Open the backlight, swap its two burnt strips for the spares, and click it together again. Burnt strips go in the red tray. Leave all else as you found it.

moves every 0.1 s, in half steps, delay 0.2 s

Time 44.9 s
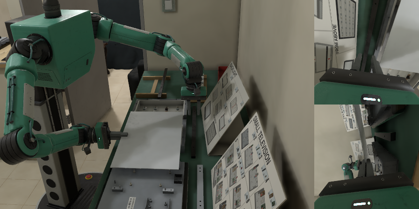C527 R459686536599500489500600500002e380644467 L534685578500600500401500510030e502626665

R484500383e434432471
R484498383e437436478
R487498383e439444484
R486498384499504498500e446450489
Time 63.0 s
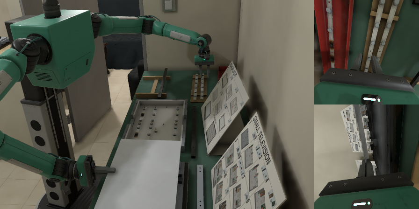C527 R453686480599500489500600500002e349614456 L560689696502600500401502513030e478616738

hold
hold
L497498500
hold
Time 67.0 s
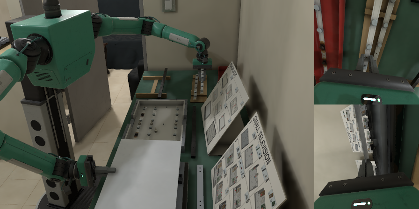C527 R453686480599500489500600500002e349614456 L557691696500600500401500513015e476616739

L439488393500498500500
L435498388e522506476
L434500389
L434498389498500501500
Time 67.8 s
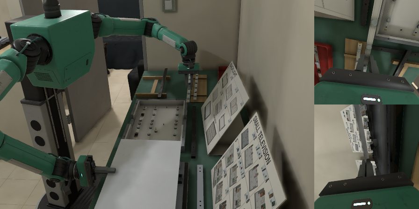C527 R453686480599500489500600500002e349614456 L533684654500600500401500512015e483619731

L435498391498498501500
L435498391
L435498391
L435498391e532520404
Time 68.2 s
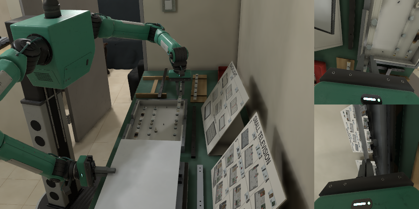C527 R453686480599500489500600500002e349614456 L520684629500600500401500511015e491624717

L436498392e529514401
L441504399499500498500e520520403
L448514414
L462528441
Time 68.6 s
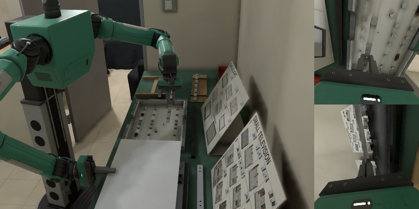C527 R453686480599500489500600500002e349614456 L507685606500600500401500511015e497629698

L480538468
L490548487
L495550497
L498548501
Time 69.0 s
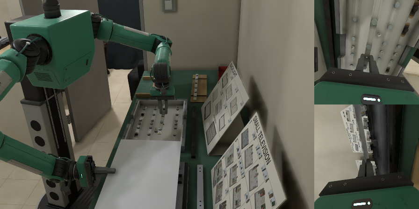C527 R453686480599500489500600500002e349614456 L499690591500600500401500510015e498634684

L498540501
L500524503
hold
hold
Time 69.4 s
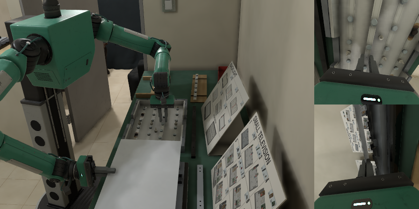C527 R453686480599500489500600500002e349614456 L498701591500600500401500511015e496638683

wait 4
L498498504
hold
L500498503
L500498503
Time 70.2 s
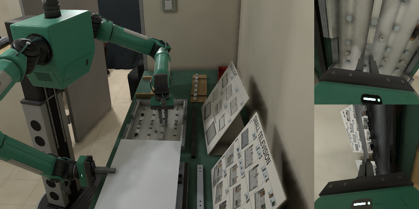C527 R453686480599500489500600500002e349614456 L498702591500600500401500511015e496639683

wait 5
L497504502
L497510502
L497516502
L500514503
L500508503
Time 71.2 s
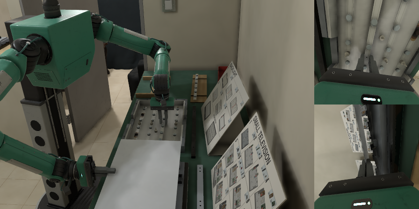C527 R453686480599500489500600500002e349614456 L498703591500600500401500511015e496639683

hold
hold
L498502501500498500512
hold
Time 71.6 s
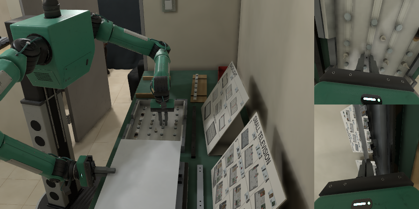C527 R453686480599500489500600500002e349614456 L498705591500600500401500511015e496640683

hold
hold
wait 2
L497474502
L496446501
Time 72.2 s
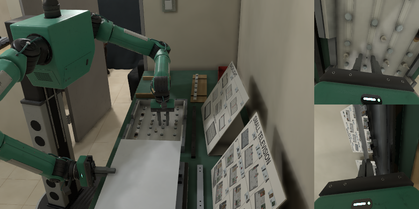C527 R453686480599500489500600500002e350614456 L498705591500600500400500510026e496640683

L491430489
L479434470
L464458444
L453488427
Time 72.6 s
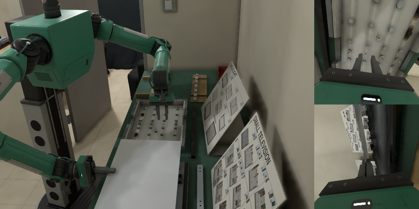C527 R453686480599500489500600500002e349614456 L497694589500600500400500510027e497637682

L463516443
L479528470
L492522493
L496506501
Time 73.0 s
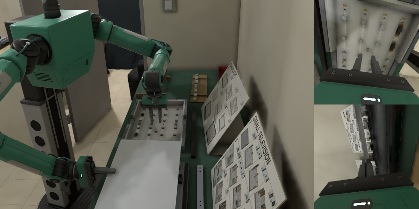C527 R453687480599500489500600500002e349614456 L490694576500600501400500510027e498637669

hold
L498498501
hold
hold
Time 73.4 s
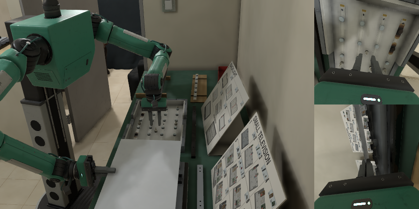C527 R453686480599500489500600500002e349614456 L489695576500600500400500510027e497639668

hold
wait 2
L498516504
L498534504
L498542504498502501500
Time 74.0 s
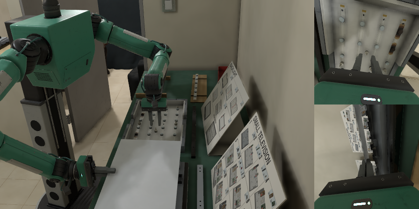C527 R453686480599500489500600500002e349614456 L489695576500600500400500510027e497639668

L498536504
L498522504
hold
hold
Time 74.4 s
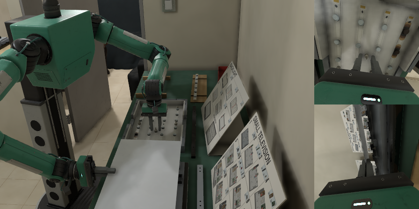C527 R453686480599500489500600500002e349614456 L489703576499600500401499511027e496642668

L500498503499500498473
hold
L500498503
hold
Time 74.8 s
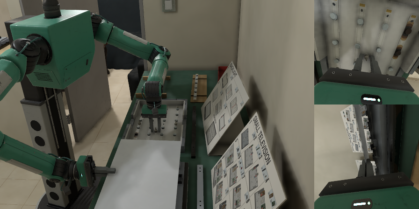C527 R453686480599500489500600500002e349614456 L489704576500600500401500511013e495643669

L498496501
L498488501
L498480501
L500478503
L498480504
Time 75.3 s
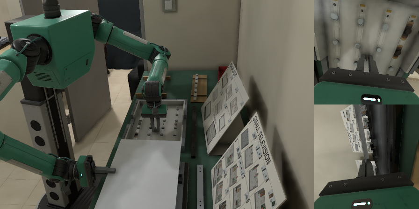C527 R453686480599500489500600500002e349614456 L489704576500600499401500511013e495642669

L498486504
hold
hold
hold
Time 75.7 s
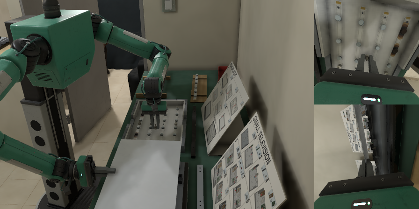C527 R453686480599500489500600500002e349614456 L489700576500600499401500511013e496641669

L502468506
L508442517
L528448549
L544478580
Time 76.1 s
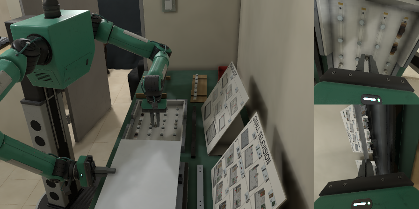C527 R453686480599500489500600500002e349614456 L489696576500600499401500511013e497640669

L542508574
L527532547
L512544521503500500500
L502542506
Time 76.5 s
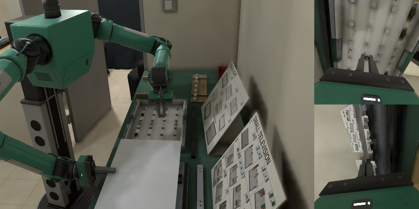C527 R453686480599500489500600500002e349614456 L497693590500600499401500511013e498635682

L498526501
hold
hold
hold
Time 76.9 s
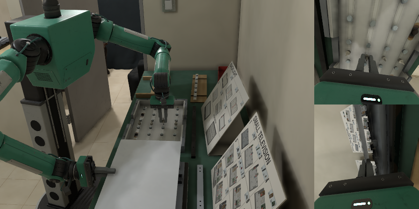C527 R453686480599500489500600500002e349614456 L498700591500600500401500511013e497638683

hold
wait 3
L498504501
L498510501
L498514501
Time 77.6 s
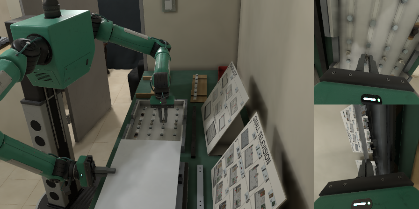C527 R453686480599500489500600500002e349614456 L498700591500600500401500510013e497638683

L498512501
L500508503
L498506501
hold
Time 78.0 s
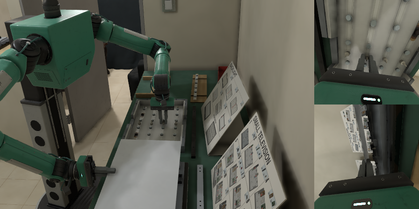C527 R453686480599500489500600500002e349614456 L498703591500600500401500510013e496639683

hold
L498510501
L498522501
L498522501
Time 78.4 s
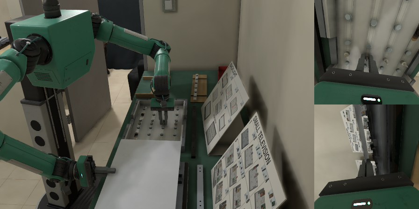C527 R453686480599500489500600500002e350614456 L498704591500600501401500510013e496639683

hold
hold
hold
hold
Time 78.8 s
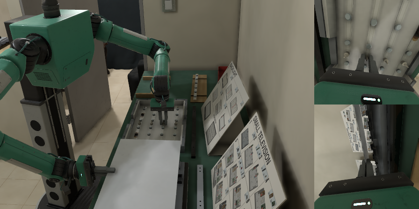C527 R453686480599500489500600500002e350614456 L498704591500600500401500510013e496640683

L498506501
L498494501
L497492500
hold
hold
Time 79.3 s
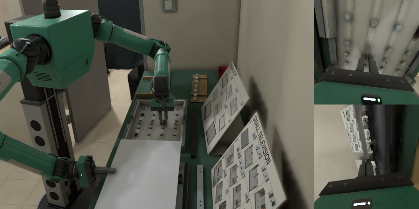C527 R453687480599500489500600500002e350614456 L498704591500600501401499511013e496640683

hold
L497492500499500498510
hold
L498494501
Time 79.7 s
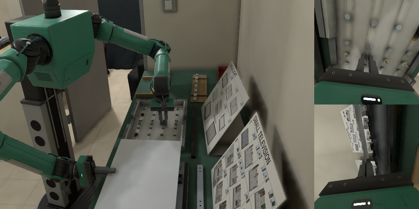C527 R453686480599500489500600500002e349614456 L498704591500600501401500510013e496640683

hold
hold
hold
hold
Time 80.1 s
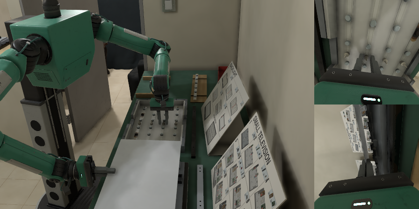C527 R453686480599500489500600500002e349614456 L498703591501600500401501511023e496639683

L500474503
L495448504
L477438506
L453444509498500501503
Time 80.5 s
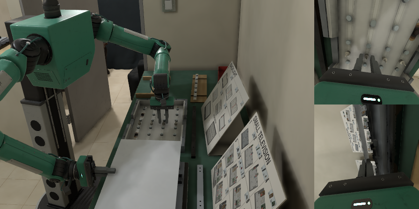C527 R453686480599500489500600500002e349614456 L498700591500600500401500510023e496639683

L425466511
L403488512
L396500513
L403502512
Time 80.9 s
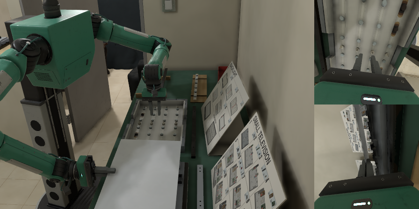C527 R453686480599500489500600500002e349614456 L486691592500600499401500510026e497636685

L432514510
L462524507
L485518504
hold
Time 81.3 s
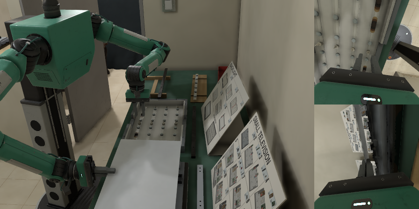C527 R453686480599500489500600500002e349614456 L469693594500600500401500510026e495641683

hold
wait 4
L500516503
L500534503
L500542503500498500500
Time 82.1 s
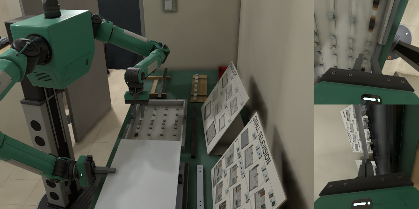C527 R453686480599500489500600500002e349614456 L468694594500600500401500510026e495642683

L500536503
L500522503500500500500
hold
hold
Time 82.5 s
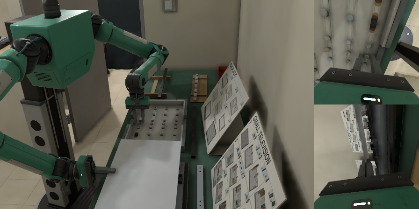C527 R453686480599500489500600500002e349614456 L468702594500600500400500510026e493645683

L498498501500500500474
hold
hold
L500498503
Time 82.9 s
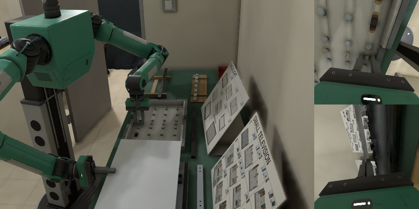C527 R453686480599500489500600500002e349614456 L468703594500600500400500510014e493646683

hold
L500490503
L500480503
L498476504
L497480502
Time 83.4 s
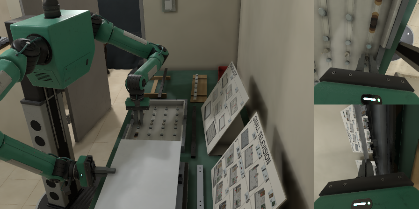C527 R453686480599500489500600500002e349614456 L468702594500600500400500510013e493646683

L498486501
hold
hold
hold
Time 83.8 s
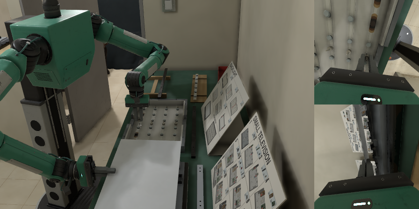C527 R453686480599500489500600500002e349614456 L468699594500600500400500510013e494644683

L505500481
L514500456
L521498436
L525498427499500498500
L518508445
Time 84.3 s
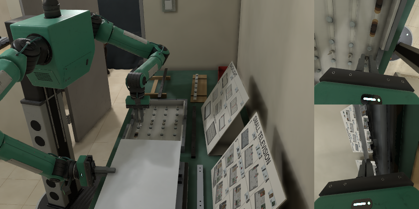C527 R453686480599500489500600500002e349614456 L470699589499600500400499510013e494644678

L511520471
L504526492
L500522500
L497514502
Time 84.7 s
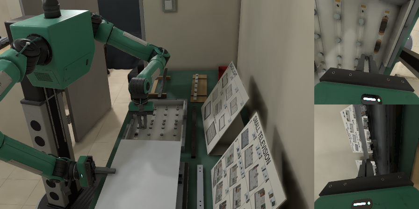C527 R453687480599500489500600500002e350614456 L474701578500600500400500510013e494645668

hold
hold
L497502502500500500510
hold
